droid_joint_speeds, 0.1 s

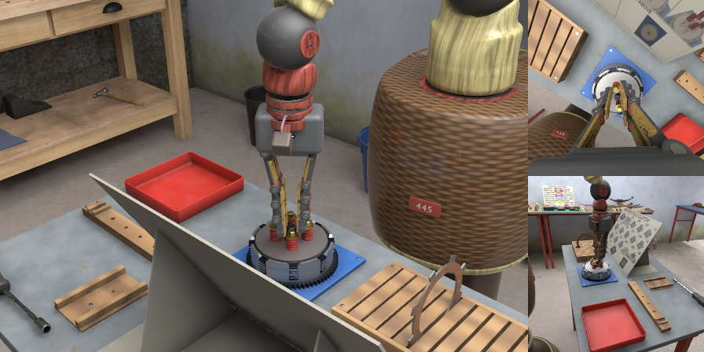R joints 12 9 38 103 0 30 139, 493 -100 105, -1 0 -100, 47 -88 -1, 16. Torso joints 269. Camera 1154 331 620, -71 -51 -49, -57 82 -3

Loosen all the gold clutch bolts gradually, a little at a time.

[-0.01, 0.07, 0.03, -0.03, 0.00, -0.07, 0.11, 0.88, 0.000]
